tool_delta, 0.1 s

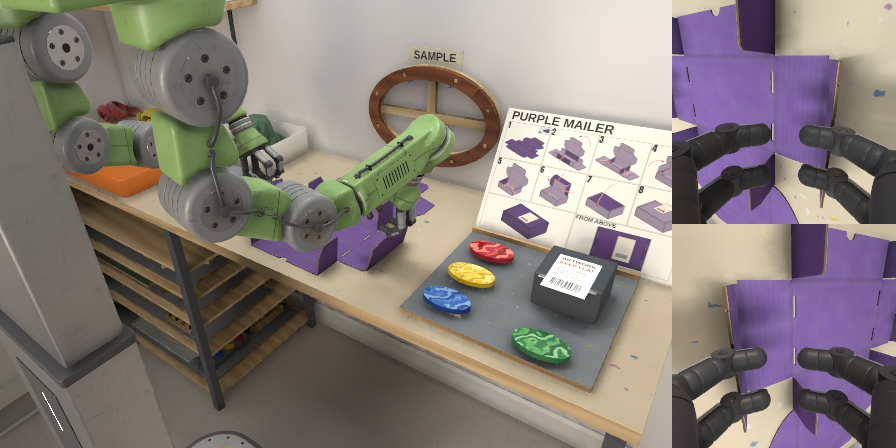R 56 589 983, -37 87 32, -67 -49 56, 22, tips 19 -20 132, 18 18 130, -18 18 130, -18 -19 131. L -216 589 1212, 38 87 -31, -67 49 56, 20, tips 18 18 131, 18 -18 131, -18 -18 131, -18 20 132. Base. Camera 682, -4 51 86, 100 7 0

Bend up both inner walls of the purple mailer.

R481498472513500500499t499501499i500500500m500500500r500501499 L500502473487497501501t500500501i500500500m500500500r500499499 B500500500
